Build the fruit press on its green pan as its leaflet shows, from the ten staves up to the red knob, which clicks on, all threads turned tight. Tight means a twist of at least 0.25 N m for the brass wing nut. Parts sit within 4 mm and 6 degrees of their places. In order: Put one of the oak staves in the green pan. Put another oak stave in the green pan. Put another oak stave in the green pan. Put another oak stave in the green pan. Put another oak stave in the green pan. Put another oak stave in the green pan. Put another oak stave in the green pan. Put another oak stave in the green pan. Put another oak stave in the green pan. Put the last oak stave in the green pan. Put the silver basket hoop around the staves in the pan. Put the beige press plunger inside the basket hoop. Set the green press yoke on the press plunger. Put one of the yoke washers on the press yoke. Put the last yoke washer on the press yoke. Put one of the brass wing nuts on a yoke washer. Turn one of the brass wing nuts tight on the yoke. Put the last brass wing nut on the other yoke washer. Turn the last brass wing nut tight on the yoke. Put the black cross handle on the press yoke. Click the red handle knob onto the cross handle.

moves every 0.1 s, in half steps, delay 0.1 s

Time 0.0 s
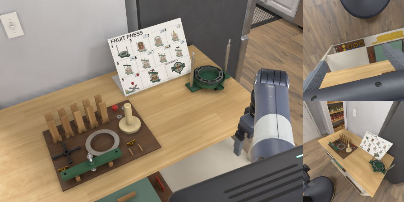C543 R569680389499600499413499450110e546606308

hold
R500494500
R500480500e500482500
R500464500e500464500
R500456500e500456500
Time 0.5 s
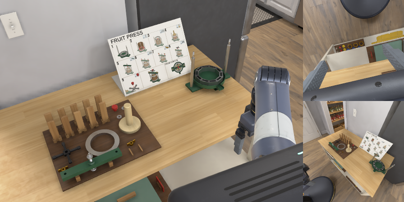C543 R569676389500600499413499450110e546605308

R500458500e500458500
R502468501e500462503
R502486501e500478503
R500498500
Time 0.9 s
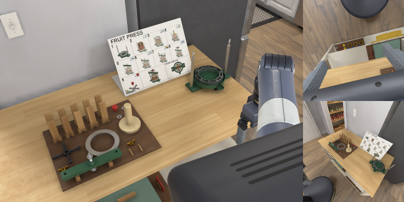C543 R569668389499600499413499450110e546596308

hold
hold
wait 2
B504497500
B512490499
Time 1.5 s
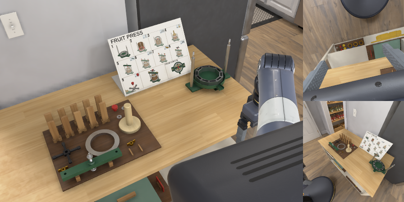C543 R569669389499600499413499450110e546595308

B521482498
B529475497
B536470497
B541465497
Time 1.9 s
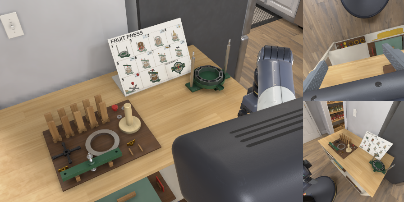C543 R572668399500600500413499450110e548595319

B544462496
B548459495
B550458495
B549458496
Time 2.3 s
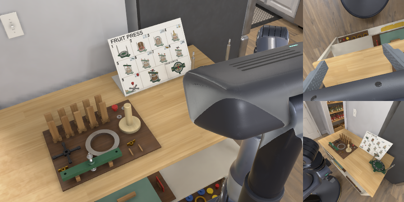C543 R577669424499600499413499452110e553595344

B546460496
B541465497
B537469497
B530475497
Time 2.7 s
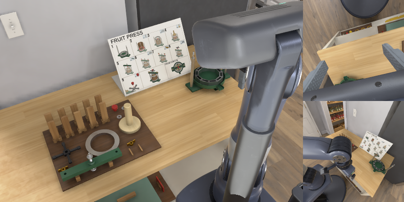C543 R584669451499600499412499453110e559595371

B523481498
B513488499
hold
hold
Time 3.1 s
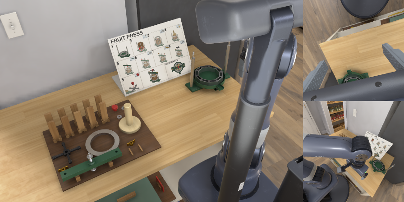C543 R587669464499600499412499453110e562595384

hold
hold
hold
hold
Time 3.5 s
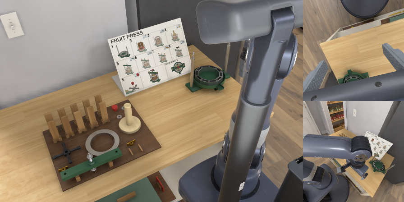C543 R587669463499600499412499453110e562595384

R473506502503488500460
R441516505507474501460
R410522508513460500460
R390526511516450499460
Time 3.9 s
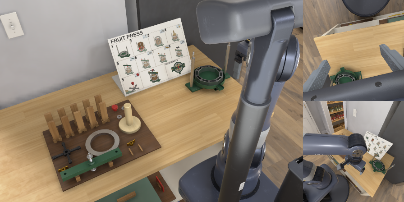C543 R579671464499600503419501442096e562595381

R380530511516446499460
R379530509516446499461
R376530510517446498500
R376530510517446498500
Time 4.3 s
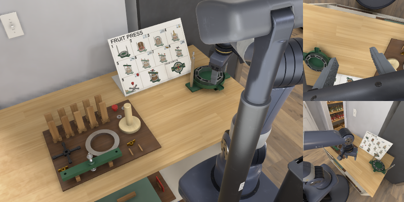C543 R552677466498599514448511415060e566596376

R377528511517446498500
R376528513518446496500
R375528511519446495500
R376526510518446494500
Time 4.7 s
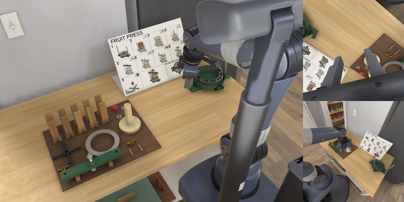C543 R525684468494596526487525404043e569595383

R377526511519448492500
R375528511520448490500
R377526511520450490500
R376526510521450489500
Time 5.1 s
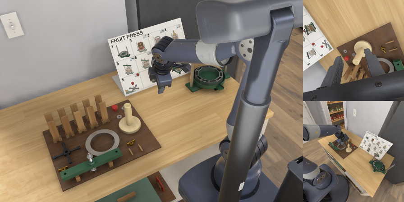C543 R497690470489593536527537411043e560595396

R376526510523450487500
R373526510521448486500
R375526511522450484500
R376524510525452484500
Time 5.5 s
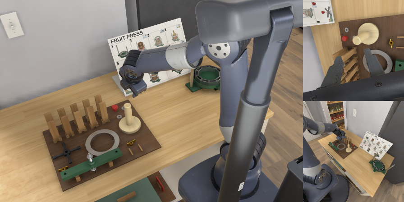C543 R470696472484588545561545435043e543598406

R376524510526452482500
R377524511525454481500
R377524511526456480500
R376524510527454478500
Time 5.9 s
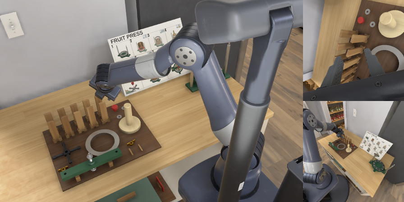C543 R442702473478582554585543469043e524606411

R377524508527456478500
R379522509527456478500
R376524510528456477500
R377522511530458478500
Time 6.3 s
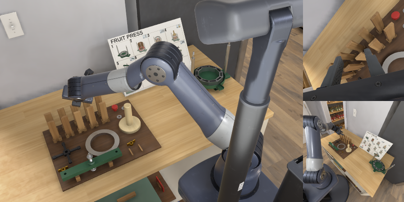C543 R415708475473575561595529508043e504621414

R377522508531460476500
R384520509528462477500
R408516507523470480500
R438510505517478488500
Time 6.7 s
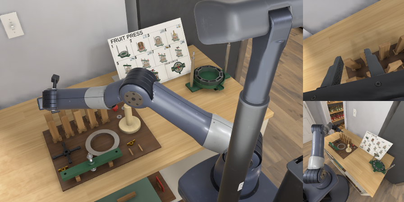C543 R389714476467567566592506539043e487642414

R468504503509488495500
R492500501504496498500
R502498501
hold
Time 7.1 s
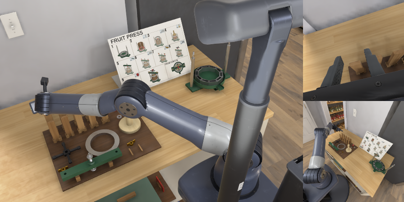C543 R383715476465565568589499546043e482653415

R502502501
R494524505
R485548509
R484562508502498501500
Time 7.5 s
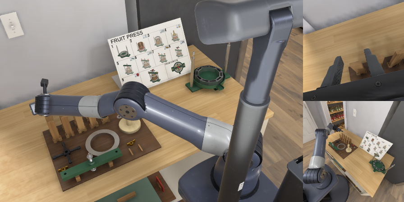C543 R381719477465565568589500546043e481655415

R488560506
R496554502
R500546500
R503524500
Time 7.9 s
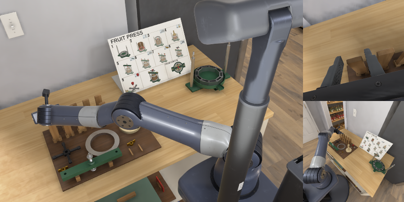C543 R379733478464564568588500547043e478667416

R503506500
R503496500
hold
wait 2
R504496498
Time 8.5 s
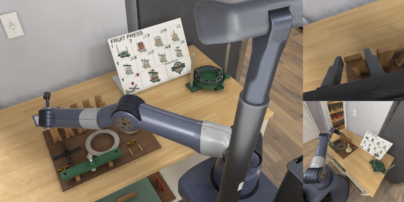C543 R379735478464564568588500547043e478670416

R504494498
R504494498
hold
hold
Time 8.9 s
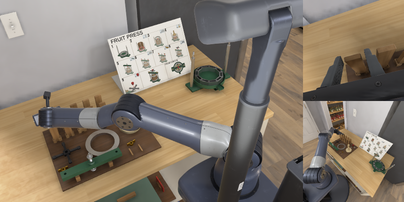C543 R379734478464564568588500547043e478669416

R503498500500500500475
hold
hold
hold
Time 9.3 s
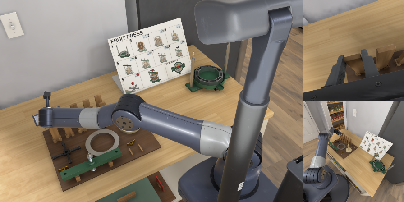C543 R379734478464564568588500547030e478669416

hold
hold
R504496498
R504476498
R504452498499502502500
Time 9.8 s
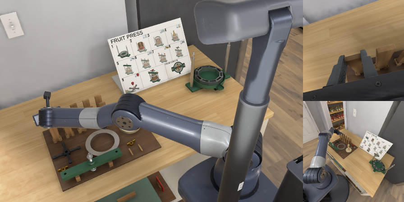C543 R379734478464564568588500547029e478669416

R513430500495508504500
R525416504491518505500
R553408511481542511500
R579408516472568519500
